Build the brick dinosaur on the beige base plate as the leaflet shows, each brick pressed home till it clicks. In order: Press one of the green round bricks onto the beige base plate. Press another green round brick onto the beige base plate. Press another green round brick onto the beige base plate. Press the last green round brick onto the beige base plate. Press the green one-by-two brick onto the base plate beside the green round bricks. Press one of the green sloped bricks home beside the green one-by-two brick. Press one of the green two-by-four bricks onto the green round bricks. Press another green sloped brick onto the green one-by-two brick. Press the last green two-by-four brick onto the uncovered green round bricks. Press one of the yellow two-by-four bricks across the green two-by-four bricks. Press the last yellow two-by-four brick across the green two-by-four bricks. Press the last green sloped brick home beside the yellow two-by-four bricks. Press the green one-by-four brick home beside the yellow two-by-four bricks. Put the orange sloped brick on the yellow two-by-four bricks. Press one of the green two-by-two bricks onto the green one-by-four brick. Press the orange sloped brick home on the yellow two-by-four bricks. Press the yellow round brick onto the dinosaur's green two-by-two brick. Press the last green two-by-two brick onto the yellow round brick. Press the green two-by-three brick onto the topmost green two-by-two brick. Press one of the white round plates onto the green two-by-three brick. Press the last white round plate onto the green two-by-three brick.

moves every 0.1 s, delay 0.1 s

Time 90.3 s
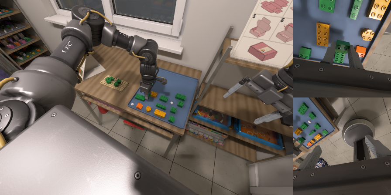C552 R577587307479598506564519425110e614491248 L496641366500600500457500410030e442544366

L450492532e455490494
L449494531
L450495531
L449496531
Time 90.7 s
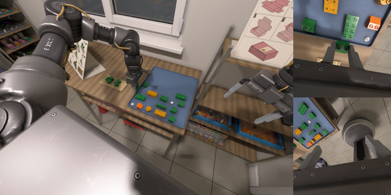C552 R577586307479598506564518425110e615491248 L477637378500600500457500410030e425540363

L449498532
L450498531
L450499531
L449500531
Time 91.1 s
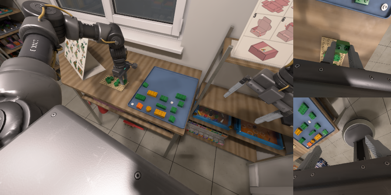C552 R577586307479598506564518425110e615491248 L457636391500600500457500410030e412540360

L449501532e484501494
L450502531e490500496
L452503530
L457505527
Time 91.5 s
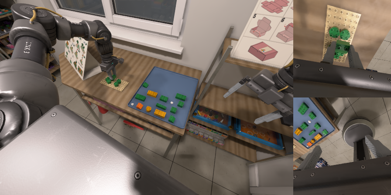C552 R577587307479598506564519425110e615491248 L437637403500600500457500410030e405541358

L463506524
L472510518
L480513512
L490515506
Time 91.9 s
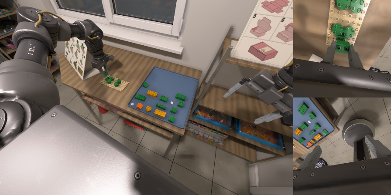C552 R577587307479598506564518425110e615491248 L422640412500600500457500410030e406544358

L496514502
L500509500
hold
hold
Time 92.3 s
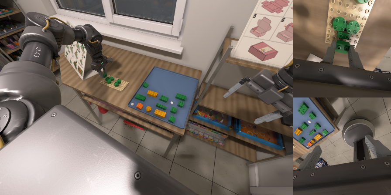C552 R577587307479598506564518425110e615491248 L419645414500600500457500410030e408548359

hold
hold
L500504500
L500508500
L501511500
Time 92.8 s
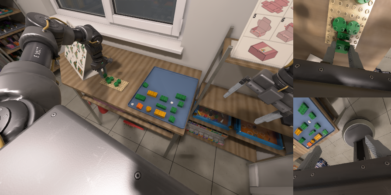C552 R577587307479598506564518425110e615491248 L419645414500600500457500410030e408548359

L501511500
L501509500
L500507500
L500506500
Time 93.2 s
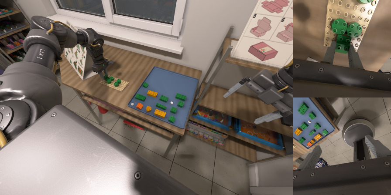C552 R577587307479598506564518425110e615491248 L420649414500600500457500410030e409550360

L500505500
L501505500
L501506500
L500508500
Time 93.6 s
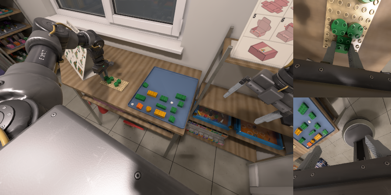C552 R577587307479598507564519425110e614491248 L420651414500600500457500410030e409552360

L500510500
hold
L500508500
hold
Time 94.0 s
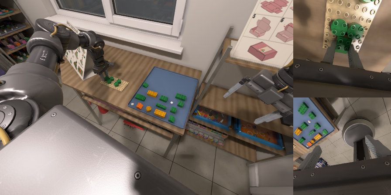C552 R577587307479598507564519425110e614491249 L419652415500600500457500410030e410553361

hold
L500504500
L500501500500500500510
hold
L500500500
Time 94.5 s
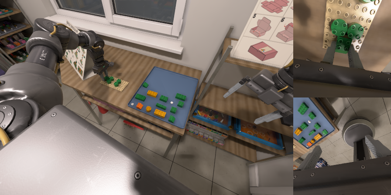C552 R577587307479598506564518425110e615491248 L420652414500600500457500410037e410552360

hold
L501497499
L500490499
L502481498
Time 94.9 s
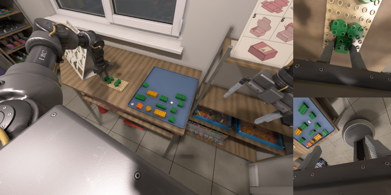C552 R577586307479598506564518425110e614491248 L420652414500600500457500410040e409552360

L512475492
L525475483
L539480474
L546486469500499500495
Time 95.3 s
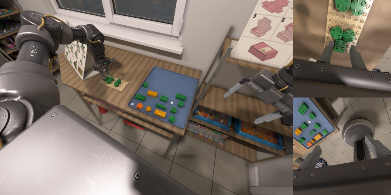C552 R577586307479598506564518425110e615491248 L426643410500600500457500410040e406546358

L550491467
L550494467
L551496466e513495505
L550497466499499500500e519494507
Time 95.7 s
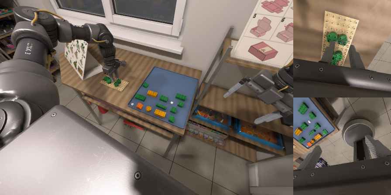C552 R577587307479598506564518425110e615491248 L445639397500600501458501409035e406543358

L551498466e522495508
L551500466e527498509
L550502466499499499500e530500509
L549503467
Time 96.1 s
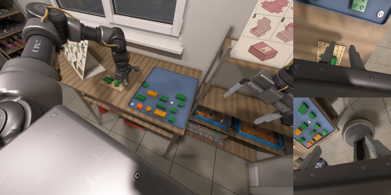C552 R577587307479598506564518425110e614491248 L465639384500600500458500409035e414541361

L544504470500499500500
L538506474500499500500
L531509479
L523512485
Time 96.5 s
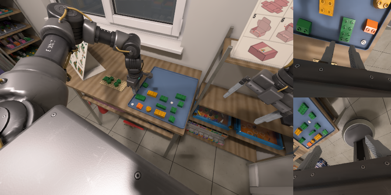C552 R577587307479598506564518425110e614491248 L481641373500600500460500408035e427542364

L513514491
L505513497
L500509500500499500500
hold
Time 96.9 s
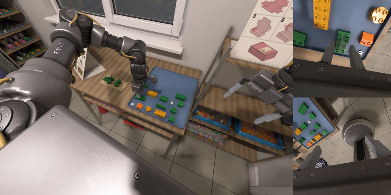C552 R577587307479598506564518425110e614491248 L486646369500600500460500408035e434546365

hold
hold
L500504499
L500509499
L500509500
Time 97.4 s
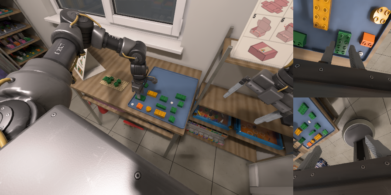C552 R577587307479598506564518425110e614491248 L486647370500600500461500408035e434547365

L500506500
L500502500
L500501499500500500465
hold
